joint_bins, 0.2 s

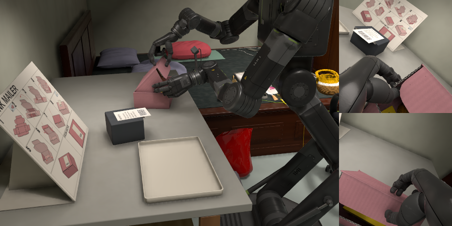R joints 31 48 -36 124 32 -77 58, 459 -198 957, 12 20 -97, 99 -7 11, 36, tips 15 19 124, 24 69 125, 6 71 125, -10 41 64, -21 40 58. L joints 29 0 -76 88 -46 -93 163, 466 -74 892, 85 -38 -35, -41 -91 0, 0, tips 17 -41 125, 25 -56 127, 7 -55 125, -10 -43 56, -22 -42 51. Torso joints 341. Base. Camera 354 1215 1333, 5 -92 -40, -100 -4 -3

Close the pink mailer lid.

123 129 128 131 117 134 130 47 128 129 128 128 127 127 128 127 128 128 128 128 128 128 128 128 128 128 128 128 128 128 0 128 128 128 128 128 128 128 128 128 128 128 128 128 128 128 128 128 128 128
